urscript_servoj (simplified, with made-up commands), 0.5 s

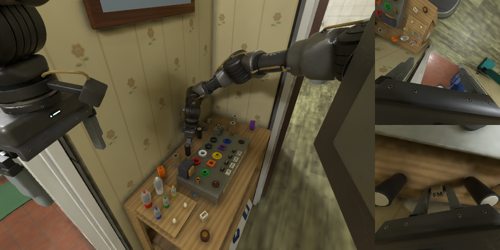R joints 66 48 -107 58 -45 3 98, 545 -515 18, 12 2 -99, -10 99 0, 40. L joints 121 3 -111 78 -78 35 163, 559 62 453, 0 0 -100, 0 100 0, 110. Torso joints 874. Base. Camera 308 203 671, 26 -78 -58, -96 -28 -6
right: servoj([1.1591, 0.8310, -1.8667, 1.0057, -0.7884, 0.0527, 1.7167])
right: rq_move(163)
left: servoj([2.1194, 0.0525, -1.9414, 1.3684, -1.3590, 0.6032, 2.8473])
left: rq_move(0)
set_torso([0.874])
set_base([0.000, 0.000, 0.0000])

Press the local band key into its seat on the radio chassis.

right: servoj([1.1565, 0.8280, -1.8669, 0.9988, -0.7865, 0.0554, 1.7148])
right: rq_move(249)
set_base([0.000, 0.000, -0.0005])
